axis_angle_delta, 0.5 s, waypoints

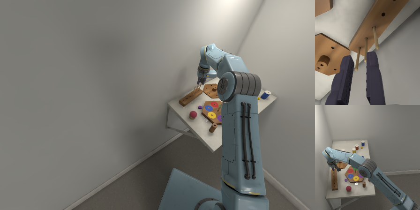R 690 242 154, 1 0 -100, -35 94 0, 19. Base. Camera 10 219 656, 59 28 -76, 43 -90 0

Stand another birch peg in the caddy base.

position: 0.3 2.5 -1.9; rotation: -0.07 0.00 1.00 4.0
base: 0.0 0.0 0.0
